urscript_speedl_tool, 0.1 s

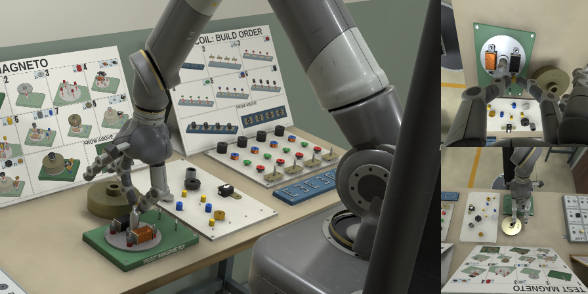R -86 701 1296, -5 100 5, -75 -7 66, 8, tips 0 -18 175, 30 116 164, 0 14 178, -30 117 164. Camera 778, 5 40 91, 99 -11 0

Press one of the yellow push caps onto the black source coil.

speedl(in_tool([0.000, 0.000, 0.000, 0.00, 0.00, 0.00]), a=5)
rq_move(255)
set_thumb([0.000, 0.000, 0.000])
set_index([0.000, 0.000, 0.000])
set_middle([0.000, 0.000, 0.000])
set_ring([0.000, 0.000, 0.000])
